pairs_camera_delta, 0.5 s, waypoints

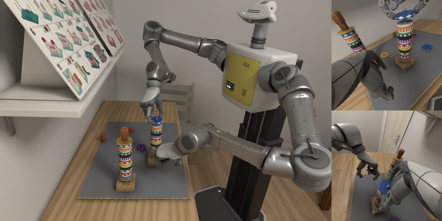R -38 45 994, 24 93 28, -52 37 -77, 30, tips 14 18 123, 17 81 124, 7 49 68, -11 47 60. L 9 217 941, 7 71 70, 97 11 -21, 38, tips 13 -13 128, 16 -89 130, 7 -47 80, -11 -44 71. Base. Camera 1569, 5 -90 -44

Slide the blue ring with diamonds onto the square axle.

R: position x=+0 y=+9 z=+5 grip=-15 thumb thumb_x=+0 thumb_y=+11 thumb_z=-2 index index_x=+2 index_y=-11 index_z=-3 middle middle_x=+0 middle_y=-1 middle_z=+1 ring ring_x=+0 ring_y=+0 ring_z=+0 | L: position x=+0 y=+0 z=+0 rotation rx=+0.1 ry=-0.1 rz=+0.0 grip=+1 thumb thumb_x=+0 thumb_y=+1 thumb_z=+1 middle middle_x=+0 middle_y=+0 middle_z=+0 ring ring_x=+0 ring_y=+0 ring_z=+0 | base forward=+0 left=+0 turn_left=+0.0
